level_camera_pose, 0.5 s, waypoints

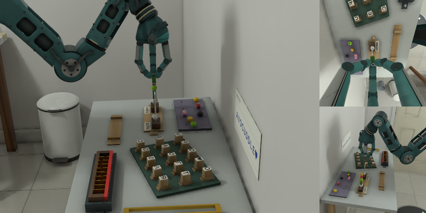R -30 425 1227, 0 100 0, -88 0 47, 7, tips 0 -13 153, 12 7 152, -8 4 151. Base. Camera 601, -1 40 92, 100 3 0
R492606557500600500412500547007t500500500i500500500m500500500 B500500500

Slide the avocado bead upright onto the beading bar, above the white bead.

R493608557495600506413493549000t501508496i492492495m502498499
